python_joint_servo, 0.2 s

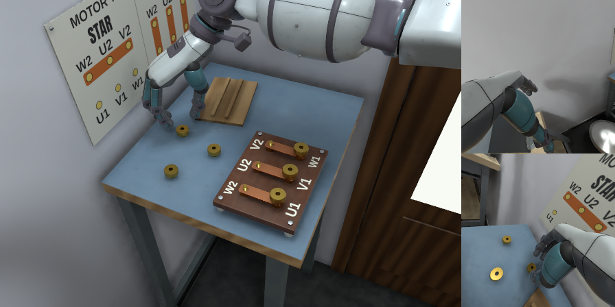R joints 64 26 -23 36 63 -63 -56, 896 -399 60, 0 0 -100, 77 64 0, 35, tips 21 30 153, 34 85 155, 9 86 155. L joints 61 19 -27 91 23 -95 26, 825 151 330, 0 0 -100, -100 0 0, 119, tips 21 13 152, 30 -130 154, 6 -130 154. Torso joints 555. Base. Camera 518 105 570, 33 -62 -71, -90 -43 -4
right.servo_j([1.112, 0.448, -0.399, 0.633, 1.104, -1.106, -0.973])
right.gripper.move(0.035)
right.move_thumb(0.021, 0.030, 0.153)
right.move_index(0.034, 0.085, 0.155)
right.move_middle(0.009, 0.086, 0.155)
left.servo_j([1.061, 0.333, -0.467, 1.595, 0.402, -1.662, 0.450])
left.gripper.move(0.119)
left.move_thumb(0.021, 0.013, 0.152)
left.move_index(0.030, -0.130, 0.154)
left.move_middle(0.006, -0.130, 0.154)
torso.move(0.555)
base.move(0.000, 0.000, 0.000)

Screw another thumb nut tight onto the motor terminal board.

right.servo_j([1.116, 0.437, -0.396, 0.597, 1.107, -1.090, -0.999])
right.move_index(0.034, 0.084, 0.154)
left.servo_j([1.062, 0.332, -0.467, 1.594, 0.402, -1.661, 0.450])
